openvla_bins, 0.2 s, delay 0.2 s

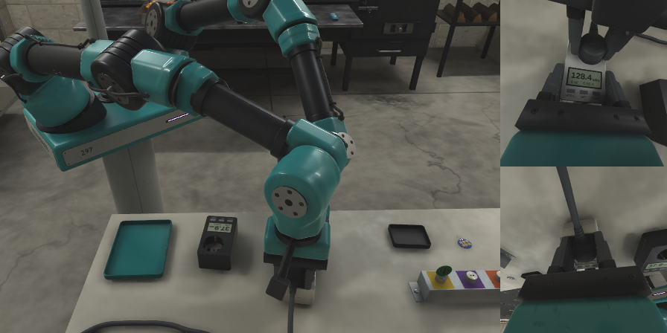R 72 175 654, 1 80 61, -99 -9 14, 36. L 86 164 711, -14 89 -44, -99 -9 14, 60. Camera 1381, -1 -81 -59

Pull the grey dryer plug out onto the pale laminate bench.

128 126 126 130 128 128 0 128 128 128 128 128 128 135
